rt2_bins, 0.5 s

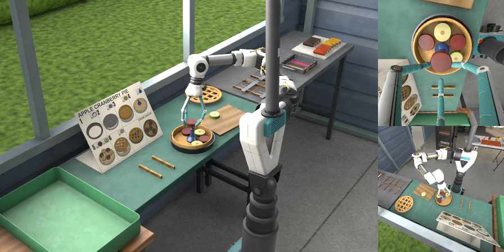R 498 -90 120, -1 26 -97, -87 48 13, 54, tips 0 -36 199, 31 19 199, -25 14 198. Base. Camera -767 1474 1355, 53 -66 -53, -78 -63 0

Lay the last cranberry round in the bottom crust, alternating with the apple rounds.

0 125 165 100 128 128 128 197 128 128 128 128 128 128 128 128 128 128 128 128
